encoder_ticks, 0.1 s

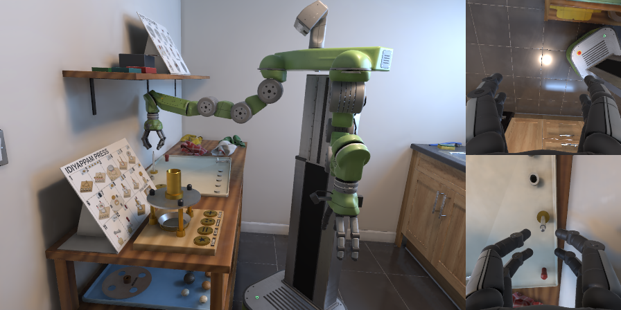R joints 49 50 34 16 136 125 127, 480 -657 1002, 0 0 -100, 77 -64 0, 39, tips 19 -27 147, 18 27 147, -18 27 147, -18 -27 147. L joints 38 -34 83 66 66 -155 81, 358 409 950, 0 0 -100, -61 -79 0, 126, tips 18 74 147, 18 -74 146, -18 -74 147, -18 74 147. Torso joints 738. Base. Camera 1027 808 1378, -57 -78 -26, -81 58 4
2606,2622,2431,2234,3596,3471,3495,39,19,-27,147,18,27,147,-18,27,147,-18,-27,147,2475,1661,2996,2802,2798,284,2970,126,18,74,147,18,-74,146,-18,-74,147,-18,74,147,738,0,0,2048

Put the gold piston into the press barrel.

2606,2620,2426,2238,3599,3466,3498,37,18,-24,147,18,25,147,-18,24,147,-18,-24,147,2475,1661,2996,2802,2799,284,2970,126,18,74,146,18,-75,146,-18,-74,147,-18,74,147,738,0,0,2048
